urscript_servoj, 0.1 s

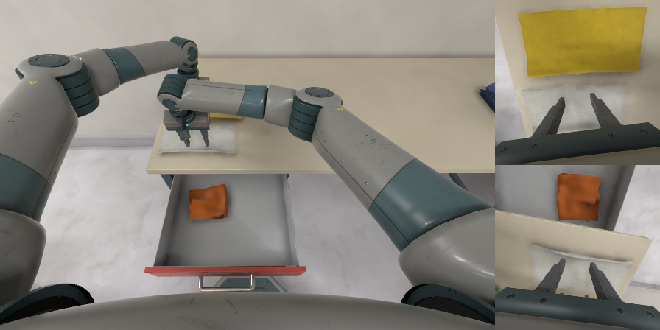R joints 75 -8 -87 72 62 -87 79, 626 185 857, 22 1 -98, -3 100 0, 60. L joints 85 21 -100 57 96 -81 -139, 746 195 854, -9 -1 -100, 10 -99 0, 62. Torso joints 714. Base. Head 0 55. Camera 130 2 1428, 57 0 -82, 0 -100 0
servoj([1.3054, -0.1443, -1.5222, 1.2603, 1.0734, -1.5211, 1.3708]) # right
rq_move(136) # right
servoj([1.4817, 0.3677, -1.7446, 0.9949, 1.6722, -1.4199, -2.4221]) # left
rq_move(131) # left
set_torso([0.714])
set_base([0.000, 0.000, 0.0000])
set_head([0.0006, 0.9594])

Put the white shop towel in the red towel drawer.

servoj([1.3095, -0.1679, -1.5225, 1.2095, 1.0695, -1.5130, 1.3494]) # right
rq_move(130) # right
servoj([1.4766, 0.3586, -1.7421, 0.9809, 1.6664, -1.4224, -2.4898]) # left
set_base([0.000, 0.000, -0.0006])
